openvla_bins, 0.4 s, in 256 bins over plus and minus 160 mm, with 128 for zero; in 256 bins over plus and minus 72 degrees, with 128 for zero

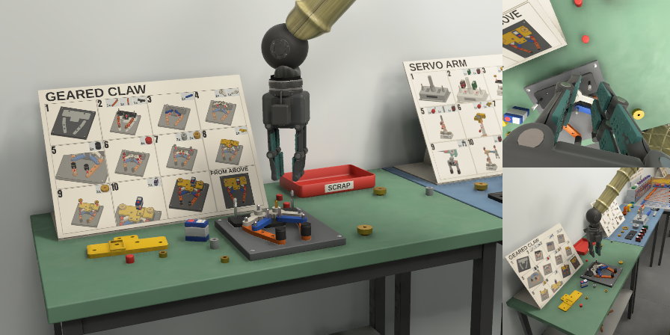R 70 2 1326, 4 97 23, 96 3 -29, 27. Base. Camera 1188, -4 -97 -24

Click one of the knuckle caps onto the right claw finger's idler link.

136 128 184 130 179 140 62 128 128 128
